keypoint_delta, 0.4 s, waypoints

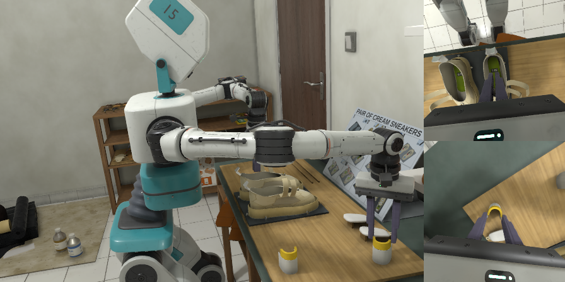R 393 553 830, 0 100 0, -85 0 53, 43. L 116 500 1261, -7 100 -1, -15 0 99, 6. Base. Camera 635, -3 29 96, 99 10 0

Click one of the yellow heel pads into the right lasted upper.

R500501500496500502504500497 L500544501502501495500501504 B500500500
